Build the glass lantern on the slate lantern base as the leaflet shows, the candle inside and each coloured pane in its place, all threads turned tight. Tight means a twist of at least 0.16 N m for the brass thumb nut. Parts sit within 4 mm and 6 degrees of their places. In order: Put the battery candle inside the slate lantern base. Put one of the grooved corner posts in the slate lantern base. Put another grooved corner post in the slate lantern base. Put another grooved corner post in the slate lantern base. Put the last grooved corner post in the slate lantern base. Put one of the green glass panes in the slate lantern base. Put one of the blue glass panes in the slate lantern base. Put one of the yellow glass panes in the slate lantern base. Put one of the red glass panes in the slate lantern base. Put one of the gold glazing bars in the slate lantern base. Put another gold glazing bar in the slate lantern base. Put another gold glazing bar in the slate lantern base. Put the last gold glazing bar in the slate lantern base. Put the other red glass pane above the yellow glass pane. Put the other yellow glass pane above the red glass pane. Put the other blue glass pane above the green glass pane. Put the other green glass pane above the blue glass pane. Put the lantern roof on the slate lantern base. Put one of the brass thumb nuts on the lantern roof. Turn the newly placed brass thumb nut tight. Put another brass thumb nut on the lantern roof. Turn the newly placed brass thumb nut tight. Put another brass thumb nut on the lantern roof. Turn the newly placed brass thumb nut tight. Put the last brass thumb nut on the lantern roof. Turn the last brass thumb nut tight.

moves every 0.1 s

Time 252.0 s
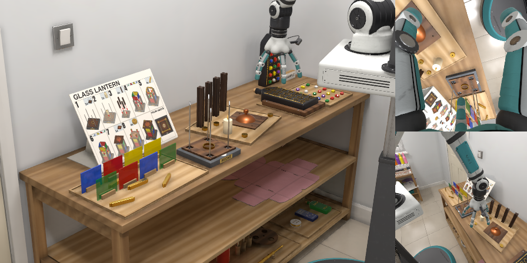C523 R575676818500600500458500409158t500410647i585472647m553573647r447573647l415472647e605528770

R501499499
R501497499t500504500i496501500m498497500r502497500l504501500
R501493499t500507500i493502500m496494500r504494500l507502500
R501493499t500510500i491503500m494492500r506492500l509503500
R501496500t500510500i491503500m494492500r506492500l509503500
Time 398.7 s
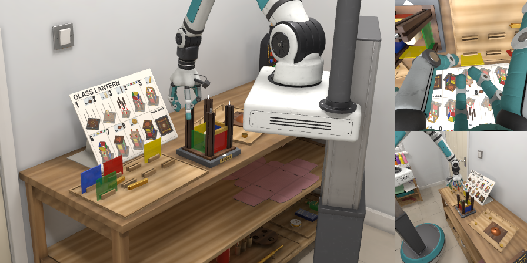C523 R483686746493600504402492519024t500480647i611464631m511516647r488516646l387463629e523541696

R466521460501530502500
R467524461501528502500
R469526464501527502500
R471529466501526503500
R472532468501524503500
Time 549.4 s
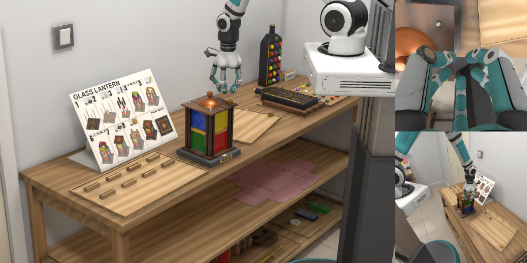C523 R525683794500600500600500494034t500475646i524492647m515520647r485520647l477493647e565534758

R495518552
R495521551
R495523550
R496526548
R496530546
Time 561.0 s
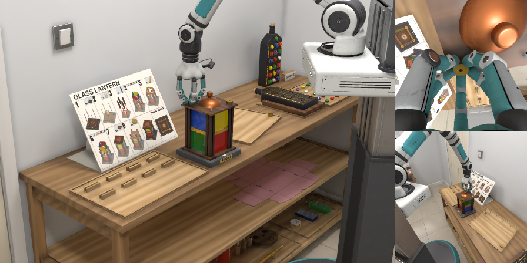C523 R491688775500600501461500408019t500482645i516495646m511514646r490514646l483495646e547545747

R502500500499553500500
R503500500499553500500
R503499499500554500500
R502499499500554500500
R502500499500553500500m494490494r505490494l512503494
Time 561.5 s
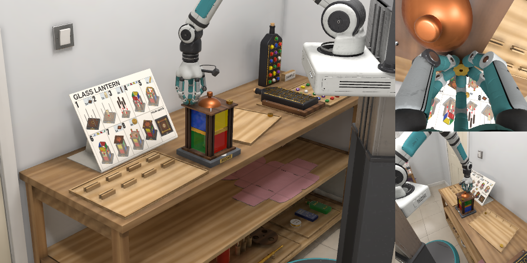C523 R491688775499600501401499483019t500482645i516495646m510515646r490514646l483495646e547544747

R502500499499553500500
R502499499499553500500
R502499499500553500500
R502500499500553500500
R502499499499553500500
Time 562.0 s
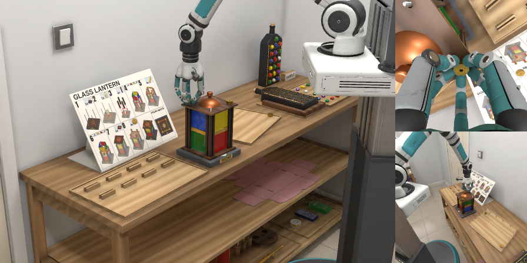C523 R491688775499600501425499566019t500482645i517495646m510515646r490514646l484495646e547544747

R502499499499553500500
R502500499500553500500
R502499499500553500500
R502499499500553500500
R502499499500554500500
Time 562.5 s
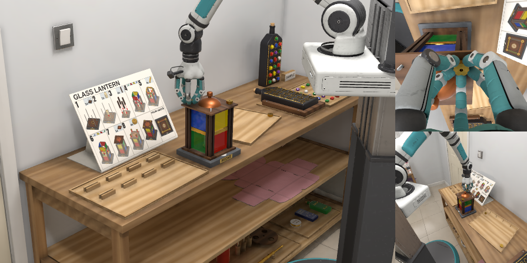C523 R491688775500600501524500597019t500482645i517495646m511514646r490513646l484494646e547545747

R502499499500554500500
R502499499499553500500
R501499499500553500500
R501499500500553500500t501506498i489504494m494491495r504492496l510503495
R502499500500553500500t500503499i495502497m497496498r502496498l504502498
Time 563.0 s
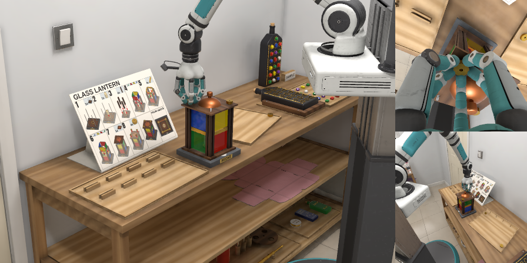C523 R491688775500600500595500532019t500482645i517494646m511514646r490513646l484494646e547545747

R502499500500553500500t500500499i501500500m500501500r500501500l500501500
R501500500500539500500t500500499l500500499
R501500500500518500500t500500499i501500500m501501500r500501500l500500499
Rt500499500m501501500r499501500l499500500
Rt500498500i502500500m502502500r498501500l498499500
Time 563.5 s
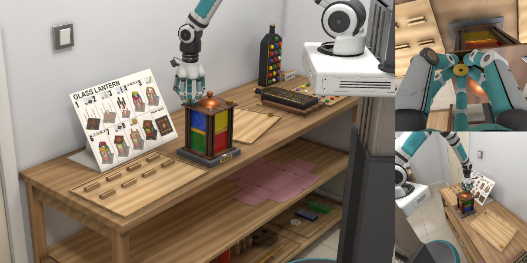C523 R491688775500600500597500477023t500479646i519494647m512516646r490515646l482494646e547545747

Rt500497500i503500500m502503500r498502500l497499500
hold
R501499500500486500500i503499500r498503500l497499500
R501499500500465500500m501501500r498503500
R501499499500451501500t500500501m501501500
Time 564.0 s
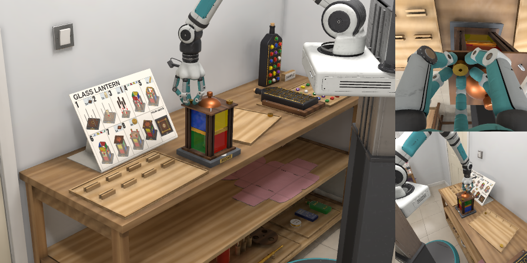C523 R491688775500600500600500501030t500476646i522493647m514518646r487518646l478493646e547545747

R501499499500447501500l499500500
R501499500500447500500t500500501l499500500
R501499501500447500500
R501499500500447500500t500499500
R501499500500447500500
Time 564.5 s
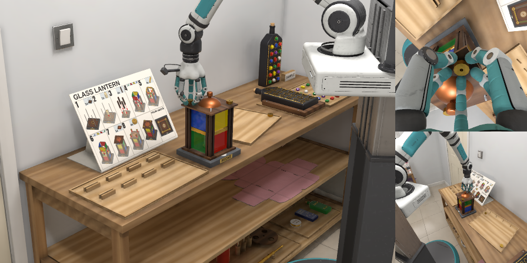C523 R491688775500600500554500584032t500476647i523493647m514519646r486519646l477493647e547545747

R501499500500447500500
R501499500500447500500
R501499500500447500500
R501499500500447500500
R501499500500447500500
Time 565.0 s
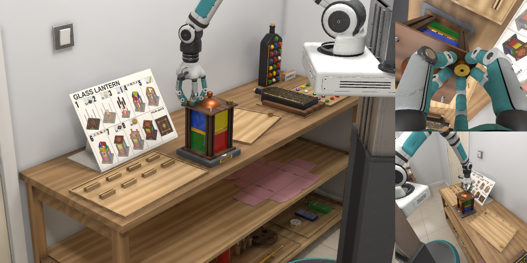C523 R491688775500600500458500591032t500475647i523493647m514519646r486519646l477493647e547545747

R501499500500447500500
R501499500500447500500
R501499500500447500500
R501499500500447500500
R501499500500447500500
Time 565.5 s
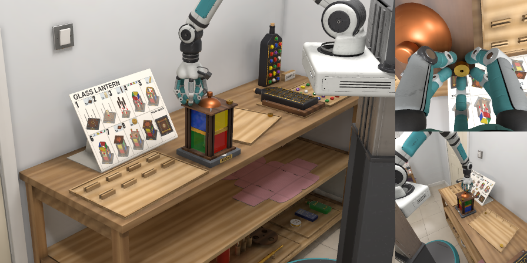C523 R491688775500600500401500514032t500475647i523493647m514519646r486519646l477493647e547545747

R501499499500447500500
R501499499500447500500
R501499500501447500500
R501499500501447500500
R501499500500447500500
